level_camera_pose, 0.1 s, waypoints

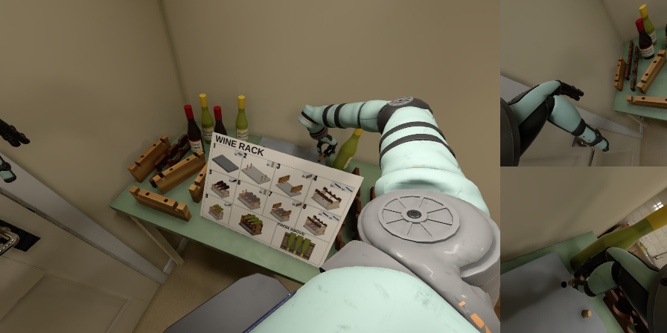R 319 535 560, 0 100 -1, 99 -1 -10, 3, tips 13 30 104, 20 45 105, 6 48 105. L -393 228 220, 0 100 0, 52 0 -85, 81, tips 13 10 103, 18 -89 104, 3 -90 105. Base. Head -32 46. Camera 607, 2 74 67, 100 -2 0
R580634390500600499599499490003t500500500i500500500m500500500 L402557305500600500552500415081t500500500i500500500m500500500 B500500500 E500500

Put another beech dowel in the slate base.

R580636391500600499600500490000t501512496i499494498m499493496 B501500500 E503499
